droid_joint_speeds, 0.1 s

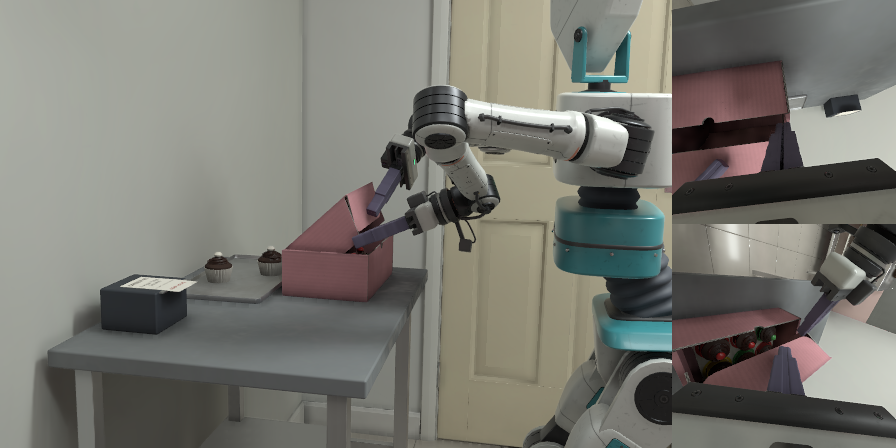R joints 83 45 -79 109 -92 49 -109, 511 -14 171, 31 68 -67, 0 70 71, 0. L joints 101 26 -125 131 -164 91 -57, 515 103 124, 91 -1 -41, 0 100 -1, 2. Torso joints 331. Base. Camera 192 1598 418, 24 -96 -17, -97 -24 1

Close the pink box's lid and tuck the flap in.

[0.11, 0.17, 0.11, 0.14, 0.18, 0.15, -0.02, 1.00, -0.01, -0.01, 0.01, 0.01, 0.00, 0.02, 0.01, 1.00, 0.000, 0.000, 0.000, 0.00]
